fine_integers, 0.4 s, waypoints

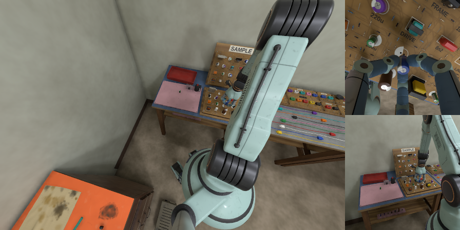R 227 -405 51, 0 0 -100, -73 -68 0, 13, tips 0 -14 146, 13 8 146, -12 7 145. Base. Head -32 61. Camera 29 175 728, 41 -26 -87, -53 -85 0
22686,-40477,5111,-28810,12512,-47,1258,0,-1351,14602,1298,825,14557,-1195,724,14517,0,0,0,-5569,10651

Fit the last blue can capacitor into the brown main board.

22694,-40442,4895,-28879,12543,-23,0,0,-443,14146,102,55,13863,-105,200,13916,0,3,0,-5567,10630
